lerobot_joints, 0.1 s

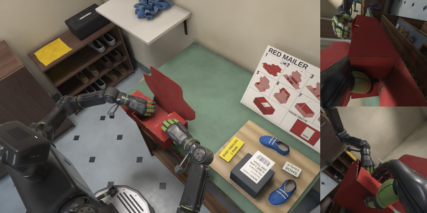R joints 55 44 -41 87 131 -65 -72, 503 -113 86, 15 66 -73, -8 75 66, 52, tips 15 14 124, 21 80 125, 4 81 125, -13 79 122, -28 80 109. L joints 54 43 -51 107 70 -45 -52, 554 84 19, 69 -14 -71, 2 98 -17, 0, tips 23 -48 120, 23 -60 126, 3 -55 124, -12 -51 122, -27 -54 109. Torso joints 242. Base. Camera 222 -609 1025, 30 54 -79, 74 -66 -17
{"right_j1.pos": 54.6, "right_j2.pos": 44.3, "right_j3.pos": -40.9, "right_j4.pos": 86.9, "right_j5.pos": 130.5, "right_j6.pos": -65.4, "right_j7.pos": -72.4, "right_grip.pos": 54, "right_thumb_x.pos": 14.8, "right_thumb_y.pos": 14.0, "right_thumb_z.pos": 124.4, "right_index_x.pos": 20.8, "right_index_y.pos": 80.3, "right_index_z.pos": 125.3, "right_middle_x.pos": 4.0, "right_middle_y.pos": 81.4, "right_middle_z.pos": 125.0, "right_ring_x.pos": -12.7, "right_ring_y.pos": 78.6, "right_ring_z.pos": 121.8, "right_little_x.pos": -27.5, "right_little_y.pos": 80.2, "right_little_z.pos": 109.1, "left_j1.pos": 54.0, "left_j2.pos": 43.0, "left_j3.pos": -51.5, "left_j4.pos": 106.6, "left_j5.pos": 69.8, "left_j6.pos": -45.4, "left_j7.pos": -52.4, "left_grip.pos": 0, "left_thumb_x.pos": 23.3, "left_thumb_y.pos": -47.9, "left_thumb_z.pos": 120.1, "left_index_x.pos": 22.6, "left_index_y.pos": -59.8, "left_index_z.pos": 125.9, "left_middle_x.pos": 3.1, "left_middle_y.pos": -54.6, "left_middle_z.pos": 124.2, "left_ring_x.pos": -12.5, "left_ring_y.pos": -50.9, "left_ring_z.pos": 121.5, "left_little_x.pos": -27.3, "left_little_y.pos": -53.5, "left_little_z.pos": 109.0, "t1.pos": 241.8, "forward.pos": 0.0, "left.pos": 0.0, "turn_left.pos": 0.0}

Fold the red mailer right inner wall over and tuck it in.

{"right_j1.pos": 54.7, "right_j2.pos": 44.2, "right_j3.pos": -40.9, "right_j4.pos": 86.7, "right_j5.pos": 130.6, "right_j6.pos": -65.4, "right_j7.pos": -72.4, "right_grip.pos": 56, "right_thumb_x.pos": 14.8, "right_thumb_y.pos": 12.1, "right_thumb_z.pos": 124.6, "right_index_x.pos": 20.8, "right_index_y.pos": 80.6, "right_index_z.pos": 125.2, "right_middle_x.pos": 3.9, "right_middle_y.pos": 81.1, "right_middle_z.pos": 125.0, "right_ring_x.pos": -12.7, "right_ring_y.pos": 82.2, "right_ring_z.pos": 121.8, "right_little_x.pos": -27.5, "right_little_y.pos": 83.8, "right_little_z.pos": 109.1, "left_j1.pos": 53.1, "left_j2.pos": 42.8, "left_j3.pos": -52.1, "left_j4.pos": 105.6, "left_j5.pos": 70.1, "left_j6.pos": -44.4, "left_j7.pos": -54.1, "left_grip.pos": 0, "left_thumb_x.pos": 19.3, "left_thumb_y.pos": -69.3, "left_thumb_z.pos": 108.1, "left_index_x.pos": 19.7, "left_index_y.pos": -39.7, "left_index_z.pos": 117.5, "left_middle_x.pos": 4.1, "left_middle_y.pos": -47.4, "left_middle_z.pos": 120.2, "left_ring_x.pos": -12.3, "left_ring_y.pos": -47.1, "left_ring_z.pos": 119.3, "left_little_x.pos": -26.9, "left_little_y.pos": -52.1, "left_little_z.pos": 108.5, "t1.pos": 241.4, "forward.pos": 0.0, "left.pos": 0.1, "turn_left.pos": 0.0}
